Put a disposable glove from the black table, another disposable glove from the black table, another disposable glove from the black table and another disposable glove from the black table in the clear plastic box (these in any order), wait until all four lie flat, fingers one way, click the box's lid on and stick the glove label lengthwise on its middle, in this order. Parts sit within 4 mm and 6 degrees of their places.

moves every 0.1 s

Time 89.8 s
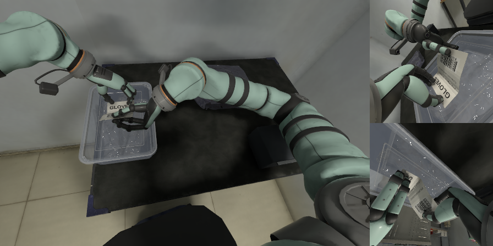C560 R465581302401502486508591459000t514531605i518542605m504540605e577573308 L461589321500600500401500489034t513484604i518438605m504437605e394538263 E480544

Rt500499500i500502501m500502500
R500497499t500498500i500503501m500503500
Rt500497500i500504501m500504500
Rt499492499i500514500m500511500 Lt499501500
Rt499493500i500514498m500511501 Li500499500
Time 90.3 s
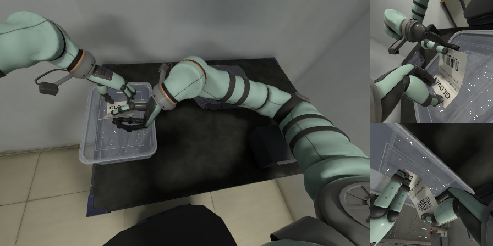C560 R465580302401502486507591459006t514527605i518546607m504545605e577573309 L461589321500600500401500489034t513484605i518438606m504437605e394539263 E480544

Rt499497500i500516497m500509501
Rt499500500i499511496
Rm499502500 Li500499499
Ri499501499
Ri500497501 Lt499502499
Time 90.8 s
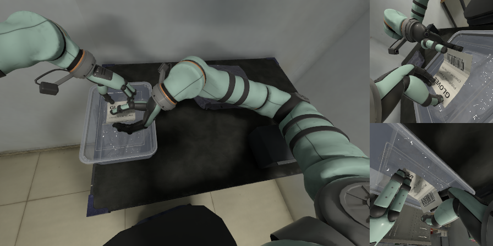C560 R465580302401502486507591459023t513524604i517563603m503555606e577573309 L461589321500600500401500489034t513483605i518437605m504437605e394538264 E480544

R501499497i501493502
R502499490i501492502m500499499
R503498485i500493502 Lt499502500
R503498482i500495501 Lt500495500i500502500m500501500
R505498483i500498500 Lt501489499i500506500m500503500
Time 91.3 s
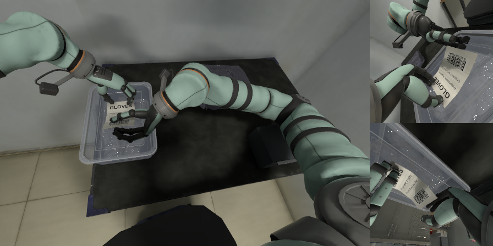C560 R466580295401502486507591459017t513524604i518554606m503554605e578573308 L461589321500600500401500489034t513484604i518437605m504438605e394539263 E480544

R510497487 Lt501485497i500508499m500504499
R520495493i500501500 Lt501488498
R535491501499500500500i500501500 Lt499507502i500497501m500498501
R546489507 Lt499512502i500494501m500496501
R549489511 Lt499511502i500492502
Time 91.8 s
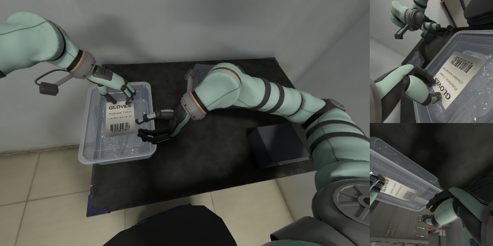C560 R481577294401502486507591458018t513524604i518554605m503554605e593569302 L461589321500600500401500489024t513477604i518441605m504439605e394539263 E480544

R546490512 Lt499509501i500493501
R537492510 Lt500507501m500498501
R525494507 Lt500506501i500494501m500500501
R511496503 Lt500506500
Lt500505500
